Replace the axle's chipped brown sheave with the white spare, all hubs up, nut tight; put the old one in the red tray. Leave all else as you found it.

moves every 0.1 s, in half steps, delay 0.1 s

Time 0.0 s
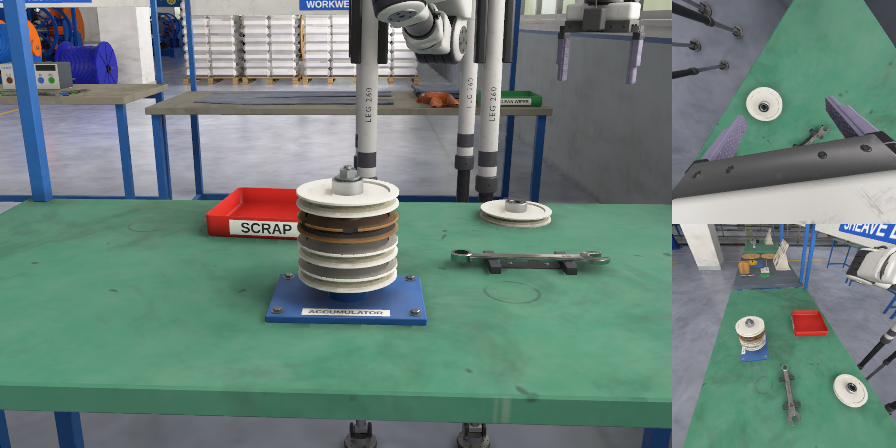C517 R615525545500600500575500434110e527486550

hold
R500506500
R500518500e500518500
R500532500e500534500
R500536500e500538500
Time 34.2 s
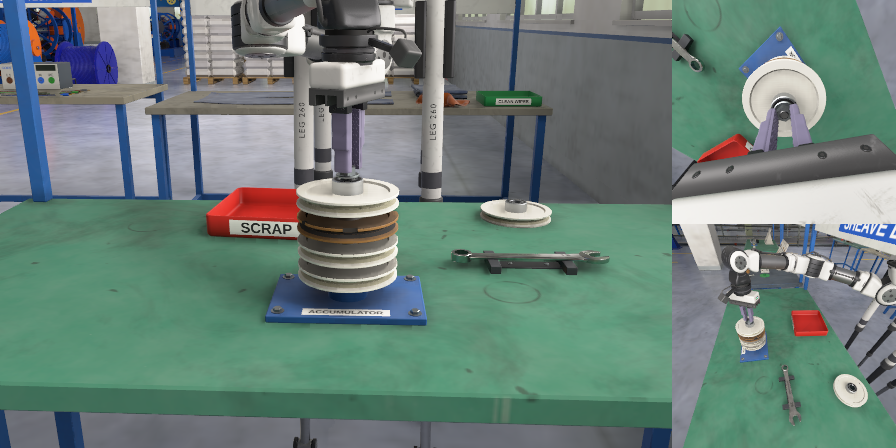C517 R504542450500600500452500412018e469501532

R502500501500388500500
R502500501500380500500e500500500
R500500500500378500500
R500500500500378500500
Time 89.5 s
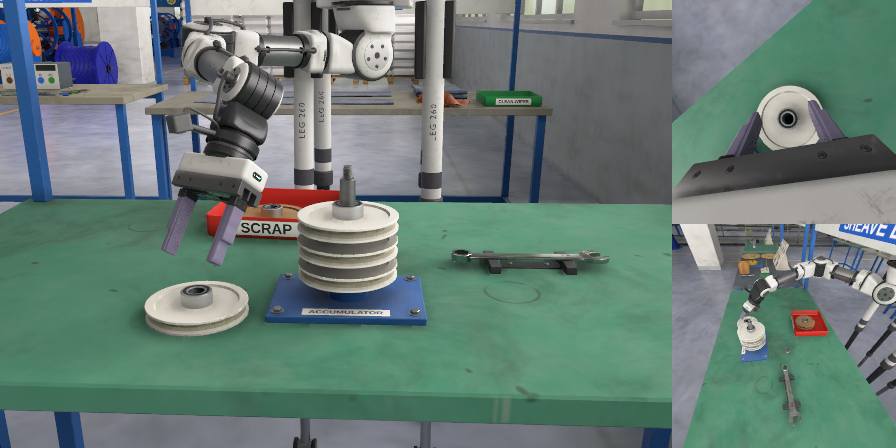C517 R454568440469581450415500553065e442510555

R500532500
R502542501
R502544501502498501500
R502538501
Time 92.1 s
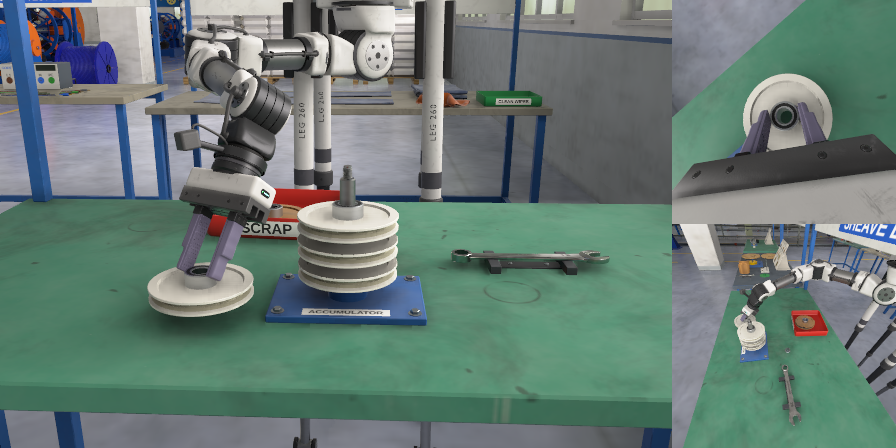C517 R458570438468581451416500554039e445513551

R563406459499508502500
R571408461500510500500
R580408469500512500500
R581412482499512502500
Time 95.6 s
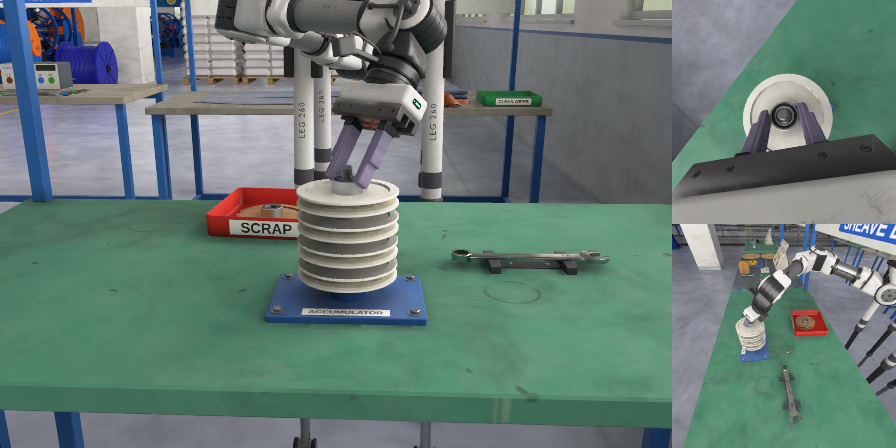C517 R503546450459581458429500570039e463495537

hold
hold
hold
hold
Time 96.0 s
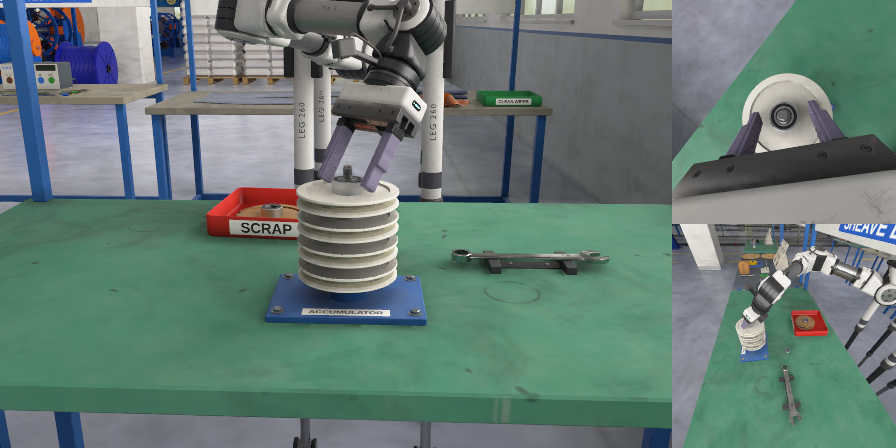C517 R503547450459581458429500570065e463496537

hold
R500492500
R500482500500500500475
R502466501
R504452500
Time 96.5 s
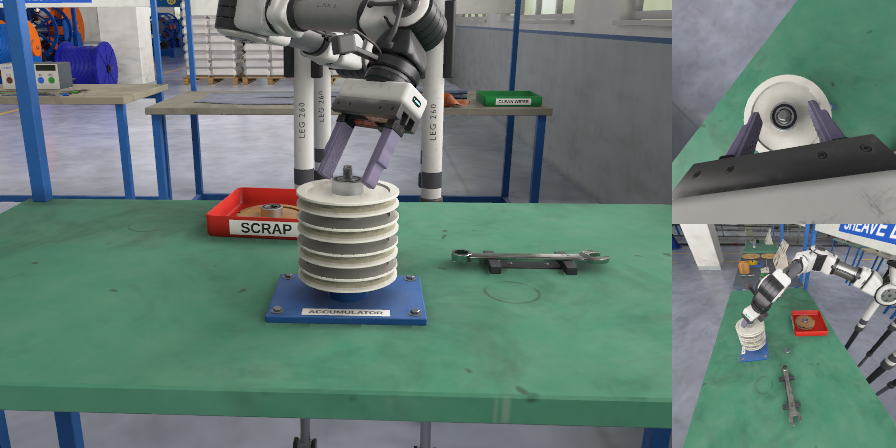C517 R503545450459581458429500570065e463495537

R518446502502502497500
R536452503502506492500e527474491
R557472514506510487500
R571496530507514481500
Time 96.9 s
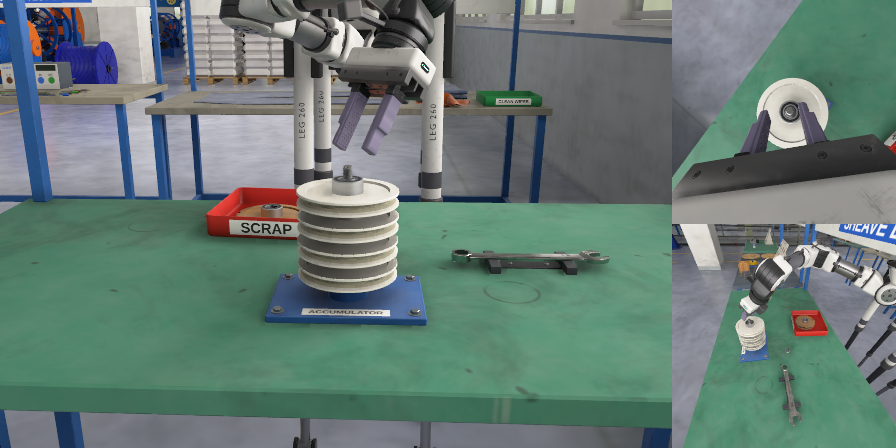C517 R507535450460583460430501572040e466490537

R569526547510520476500
R560548563512522472500
R542564577515526472500e477540503
R525572586516528470500e461546514
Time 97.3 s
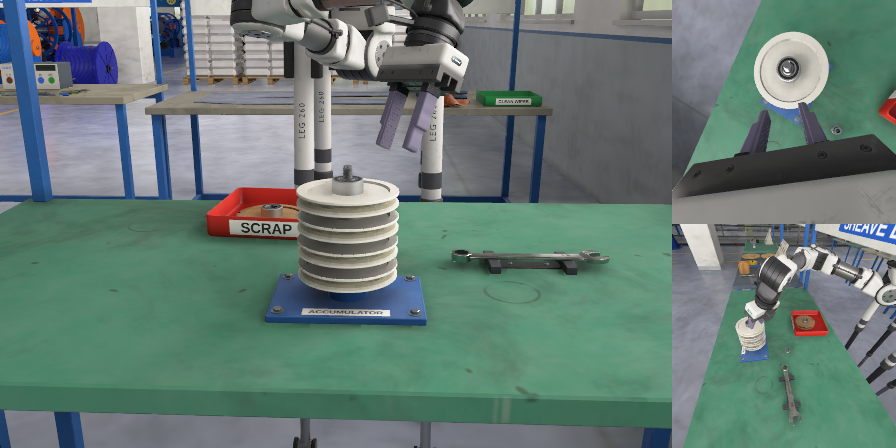C517 R521538459470591470441507580040e469494534

R507576589518528471500e448556524
R496580587518528471500e443564531
R489582580518526474500e446566535
R484582575519524477500e447564540
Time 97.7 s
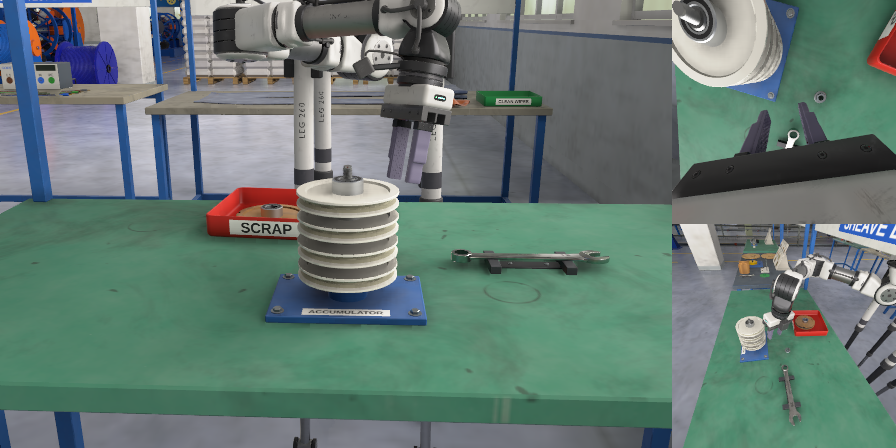C517 R523554477485598486460507591040e459505538

R485578563516520482500
R487570548513514487500
R491550530507508493500
R495534516505506496500
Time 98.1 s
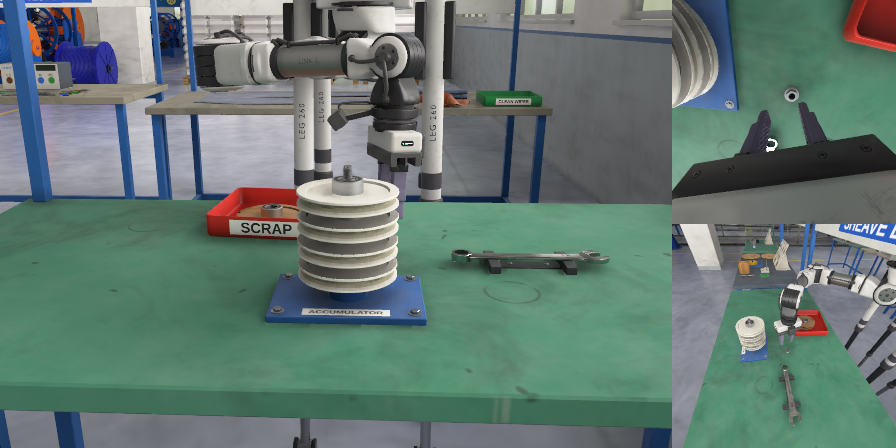C517 R520571491498600498475501597040e449518546

R497516505
hold
R500500500
hold
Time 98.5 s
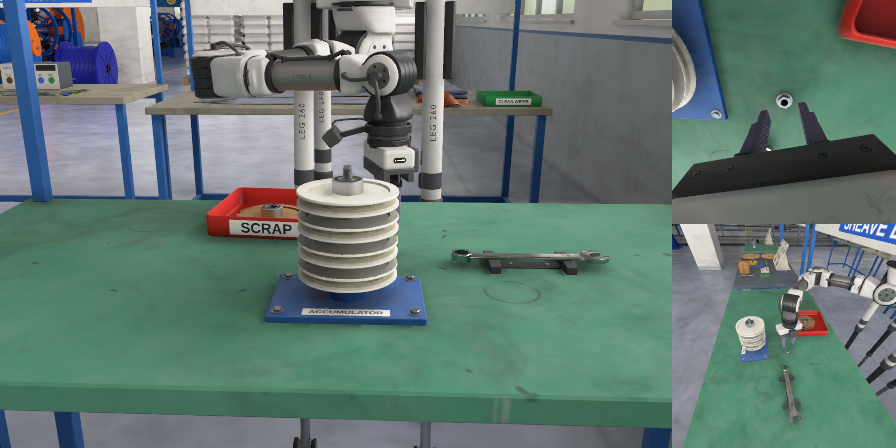C517 R520575493500600500477500597040e448521548

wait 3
R500506500
R500514500
R502526501
R502534501
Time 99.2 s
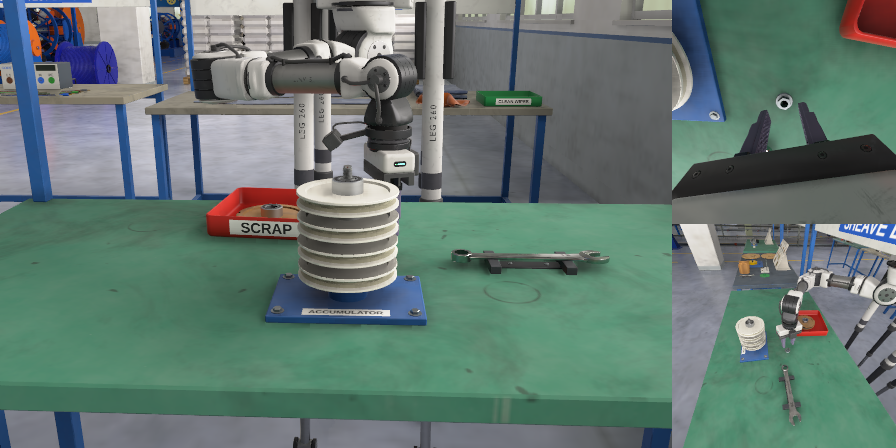C517 R520577493500600500477500597040e448522548

R502536501
R500532500498500499500e497510505
R501522503
R500510500
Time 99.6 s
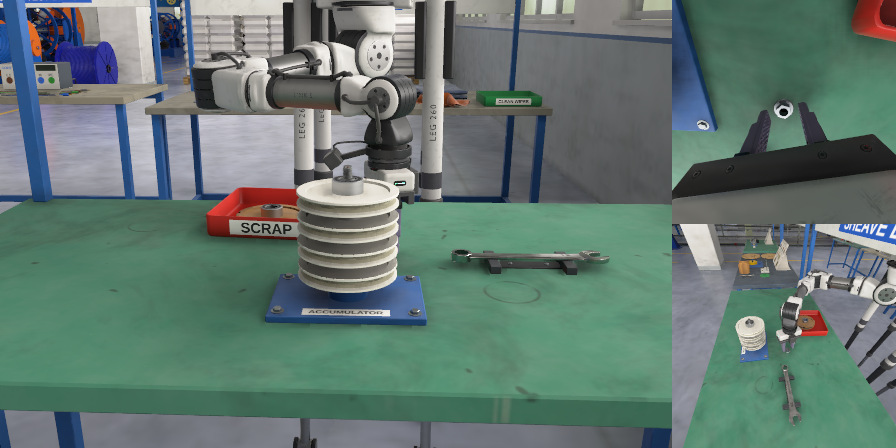C517 R520584493500600500477500597040e448526548

R500504500
hold
R500500500500500500460
hold
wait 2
